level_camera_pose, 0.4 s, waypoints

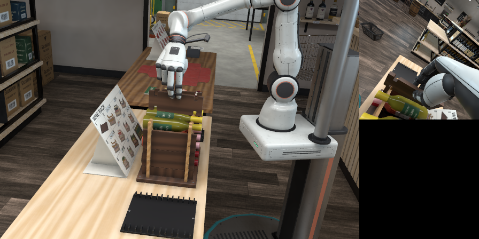R 21 515 1393, 2 100 -3, -20 -2 -98, 5, tips 21 52 176, 34 78 178, 7 79 178, -14 61 79, -31 59 72. Base. Camera 897, 3 41 91, 100 -6 0
R505629598502600497480498402005t500500500i500500500m500500500r500500500l500500500 B500500500

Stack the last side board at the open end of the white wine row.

R502632590501600496489496401000t504539483i495478490m500482490r500500499l501499501
